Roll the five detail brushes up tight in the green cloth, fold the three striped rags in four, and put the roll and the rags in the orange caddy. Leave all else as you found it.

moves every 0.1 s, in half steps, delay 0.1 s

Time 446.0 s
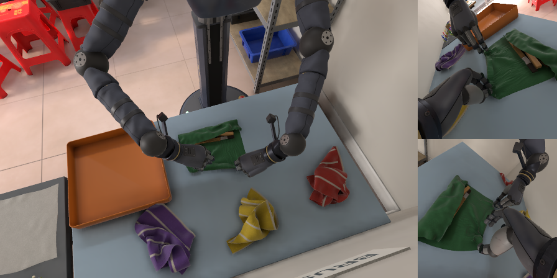C563 R482702328500600500600500510052t514513624i524580625m506580625r491540566l479539560e407636380 L526710328496599512595500530000t520447622i523431625m506445624r490457556l478458550e574635396

hold
hold
R500502500t501501500i500499500m500499500
R500506500
R500512500500500502500
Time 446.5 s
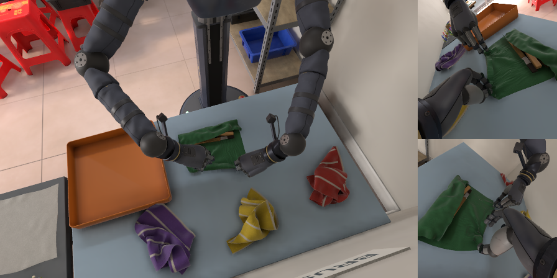C563 R482702328501600500599499510052t515513624i524580625m506580625r491540566l479539560e408636380 L526710328496599512595500530000t520447622i523431625m506445624r490457556l478458550e574635396

R500516500
R500516500500498500500
R500518498
R500518498500498500500
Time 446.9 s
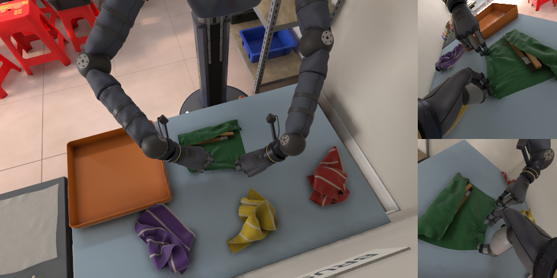C563 R482705328500600500599500511050t515514624i524580625m506579625r491540566l479539560e409638380 L526710328496599512595500530000t520447622i523431625m506445624r490457556l478458550e574635396

R500518498
R499518498
R500516500500498502500t500504500i500496500m500496500
R500510500t500505500m500495500
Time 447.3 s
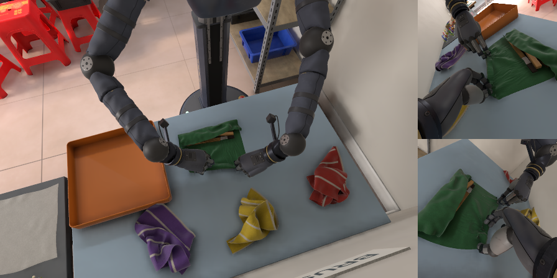C563 R482709328500600500599500512050t515514624i524580625m506579625r491540566l479539560e411639380 L526710328496599512595500530000t520447622i523431625m506445624r490457556l478458550e574635396

R500506498i500495500
Rt500504500i500496500m500495500
R500500500t500504500i500496500m500495500
Rt500504500i500496500
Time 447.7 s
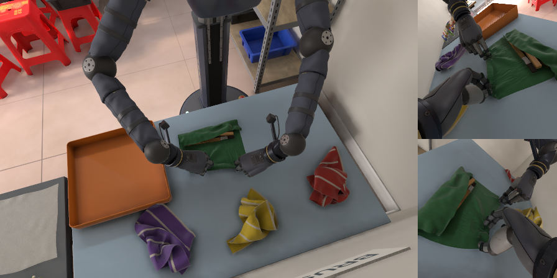C563 R482711327499600500599501512040t515519624i524574625m506574625r491540566l479539560e412640380 L526710328496599512595500530000t520447622i523431625m506445624r490457556l478458550e574635396

Rt500504500i500496500m500495500
Rt499504500i500496500m500495500
Rt499505500i500496500
Rt500505500i500496500m500495500
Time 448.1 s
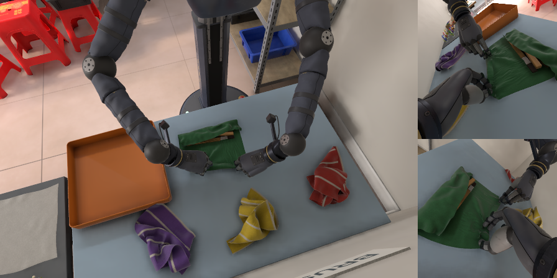C563 R482711327499600500599501512030t515523625i524570625m506568625r491540566l479539560e412640380 L526710328496599512595500530000t520447622i523431625m506445624r490457556l478458550e574635396

Rt500505500i500496500m500495500
Rt500505500i500496500
Rt500505500i500496500m500495500
Rt500505500i500496500m500495500
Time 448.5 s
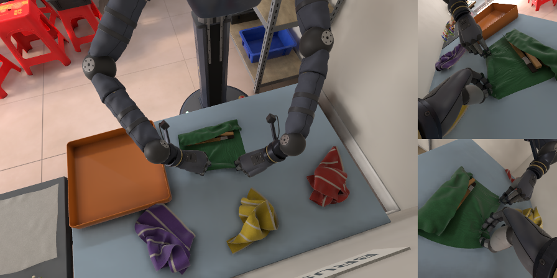C563 R482711327499600500599501512019t515529625i524565625m506562625r491540566l479539560e412640380 L526710328496599512595500530000t520447622i523431625m506445624r490457556l478458550e574635396

Rt500505500i500496500m500495500
Rt500505500i500496500m500495500
Rt500505500i500496500m500495500
Rt500505500i500496500m500495500
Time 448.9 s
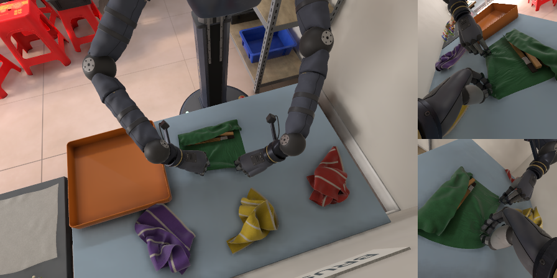C563 R482711327499600500599501512008t515535625i524560625m506556625r491540566l479539560e412640380 L526710328496599512595500530000t520447622i523431625m506445624r490457556l478458550e574635396

Rt500505500i500496500m500495500
Rt500505500i500496500m500495500
Rt500507499i500495500m500494499
Rt500507499i500495500m500494499
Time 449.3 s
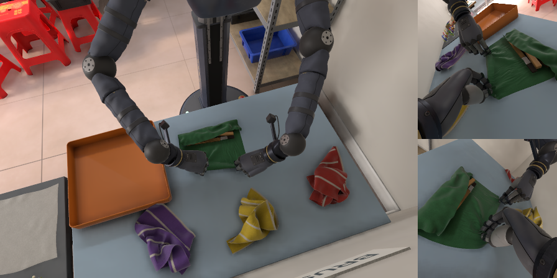C563 R482711327499600500599501512000t515539625i524556625m506552626r491540566l479539560e412640380 L526710328496599512595500530000t520447622i523431625m506445624r490457556l478458550e574635396

Rt500506499i500494500m500497499
Rt500503499i500494499
Rt500507498i499497499m499494497
Rt500513496i498495498m499491496r499501499l500500499
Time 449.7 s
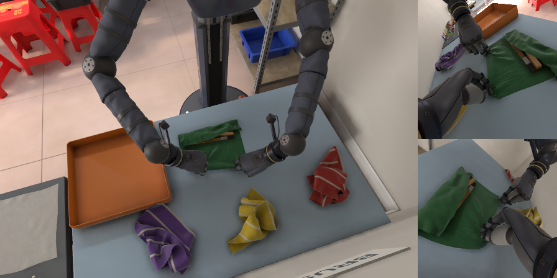C563 R482711327499600500599501512000t515539626i525552626m507552627r491540566l479539560e412640380 L526710328496599512595500530000t520447622i523431625m506445624r490457556l478458550e574635396

Rt501518494i497493497m498489495r500500497l500500497
Rt501520493i497492497m498488494l501500497
Rr500500497
Rr500500497l501501497
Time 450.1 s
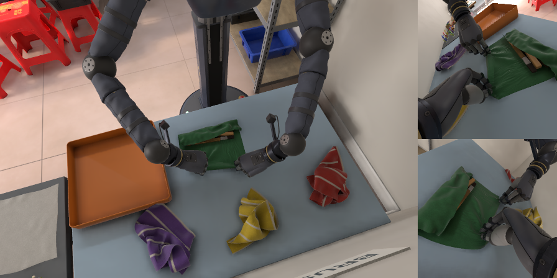C563 R482711327499600500599501512000t515539626i524552626m506550627r490540564l479539557e412640380 L526710328496599512595500530000t520447622i523431625m506445624r490457556l478458550e574635396

R500498502r500500497 L500496502
R500494502502500500500r500500497 L499492504
R500488502r500500497l500500498 L499488506502500500500
R500480502504498501500l500500498 L498482510
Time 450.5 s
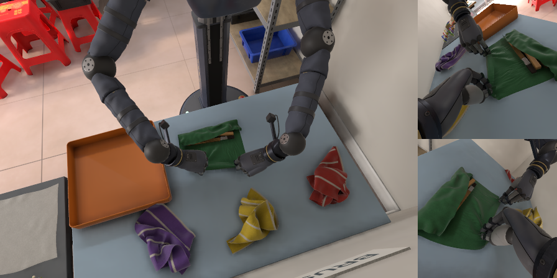C563 R482710328499600500599501512000t515539626i523552626m506550627r491540560l479540554e411640380 L526710328496599512595500530000t520447622i523431625m506445624r490457556l478458550e575635397

R497474503506498501500r500501498l500500498 L497476512504500501500
R497472503508498502500l500501498 L497472514504500501500
R497470505508498502500r499501499e496482489 L494470515506500501500
R499468506508498502500r499501499 L494468517
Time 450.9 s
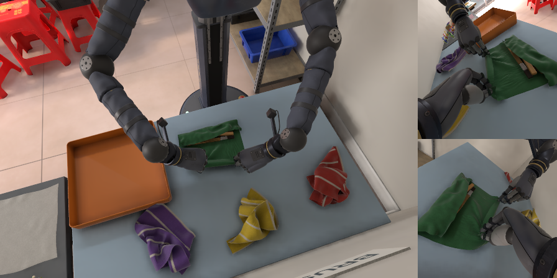C563 R481705328498600504599501514000t515539626i523552626m506550627r491540558l479540552e411638379 L525705331496599514595500530000t520447622i523431625m506445624r490457556l478458550e580635397

R499468506508498502500l500501499 L494468517504500501500
R498468508510498502500r500501499 L494468517506500501500
R496470509508498502500r500502499 L494470519505500503500
R495474513508498502500 L493472521503500503500
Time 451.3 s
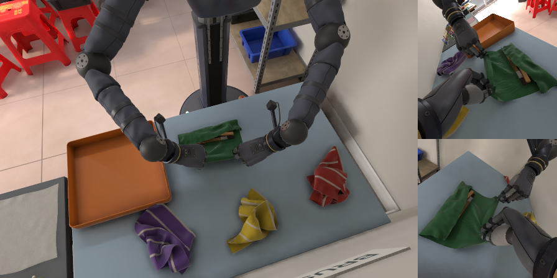C563 R481698330497599510599502515000t515539626i523552626m506550627r490541557l478542551e410634377 L524698334495598518595499530000t520447622i523431625m506445624r490457556l478458550e586633398

R494476517508496502500 L492476525504500501500
R494478519508496502500 L490478526504502501500
R493482521506498501500 L491480529504500501500
R492484525506498501500 L491480529504500501500e525492508
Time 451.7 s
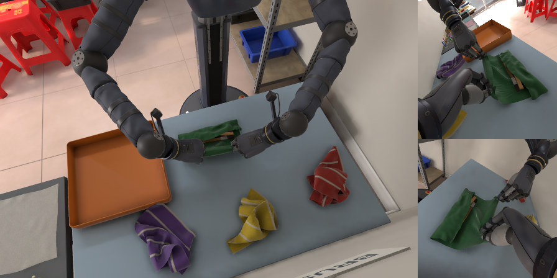C563 R479693334495599516598502518000t515539626i523552626m506550627r490543556l478542551e408632377 L522692340494598521596500530000t520447622i523431625m506445624r490457556l478458550e590632399

R492484525506498501500 L491480529e523490505
R492482525508498502500 L489480528501500502500e523492507
R492482525508498500500 L491482529504500501500e519496508
R493484523506498499500 L491482529504500501500e515496506
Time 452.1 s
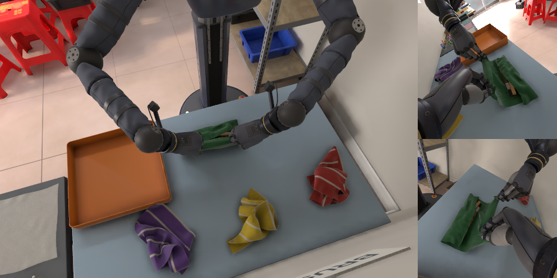C563 R478690339494598520598502519000t515539626i523552626m506550627r490543556l478542551e405631378 L520688346493597522595500530000t520447622i523431625m506445624r490457556l478458550e596630401

R491486521504498501500 L492482527
R493488521504498501500 L492484527502500500500
R496490519504498501500 L493486523
R496492516 L493488521
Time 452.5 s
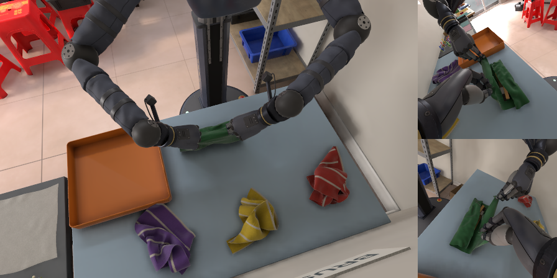C563 R476686344493597524598502521000t515539626i523552626m506550627r490543556l478542551e402629380 L518684352493597524595500530000t520447622i523431625m506445624r490457556l478458550e599629402

R495494513 L494488519
R495494513 L494490517
R495494513 L494492517
R497494514 L494492517
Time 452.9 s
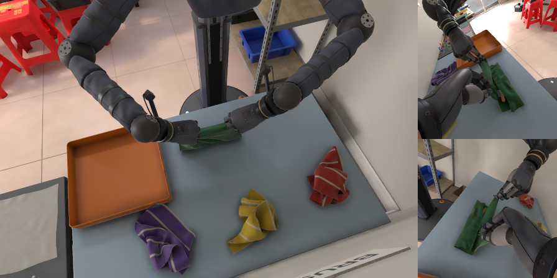C563 R475685347493597524598502521000t515539626i523552626m506550627r490543556l478542551e400628381 L517682356493597524595500530000t520447622i523431625m506446624r490457556l478458550e601629403

R497496514 L496492516
R497496512 L496492516
R498496510 L497494512
R497496505 L498496508
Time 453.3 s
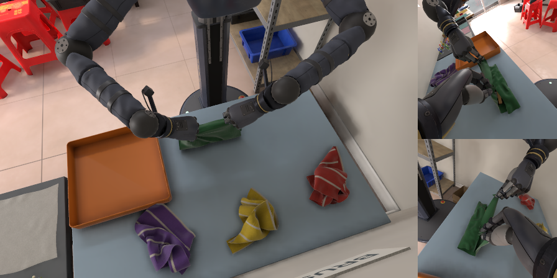C563 R474684350493597524598502521000t515539626i523552626m506550627r490543556l478542551e398627383 L516680360493597524595500530000t520447622i523431625m506446624r490457556l478458550e603629404

R499498504 L499498506
L499498504
hold
R500500500
